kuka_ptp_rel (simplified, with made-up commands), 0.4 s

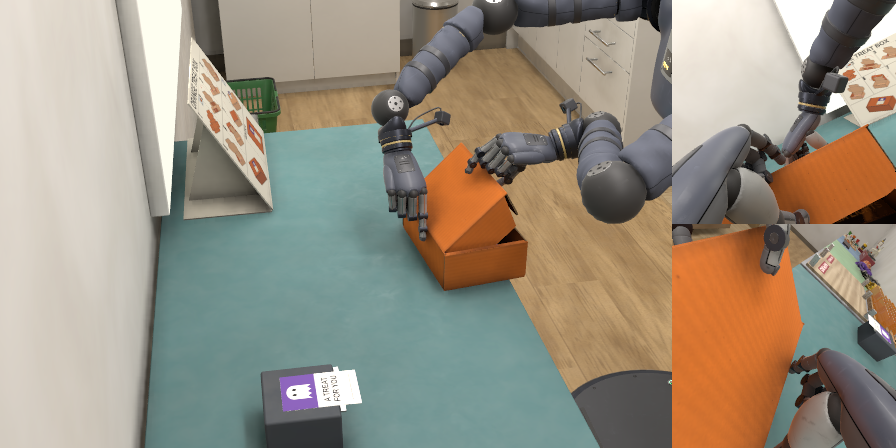R joints 86 12 -119 52 -32 52 97, 600 -17 68, 0 0 -100, -14 99 0, 72, tips 15 -12 123, 16 107 123, 6 43 74, -10 40 66, -22 39 60. L joints 66 22 -106 127 -14 -102 112, 465 -3 162, 58 -19 -79, -81 -11 -57, 37, tips 17 -11 124, 15 -83 126, 7 -43 74, -10 -40 66, -22 -39 59. Torso joints 746. Base. Camera 842 1507 952, -5 -87 -50, -100 8 -4

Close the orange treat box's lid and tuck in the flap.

R: PTP_REL {A1 -0.45, A2 -0.38, A3 0.18, A4 -2.30, A5 0.59, A6 -0.68, A7 1.45}
R: SET_index({index_x -0.2, index_y -0.8, index_z 0.9})
L: PTP_REL {A1 1.42, A2 3.23, A3 -0.34, A4 -0.62, A5 -0.35, A6 6.83, A7 -0.06}
L: GRIP(36.0)
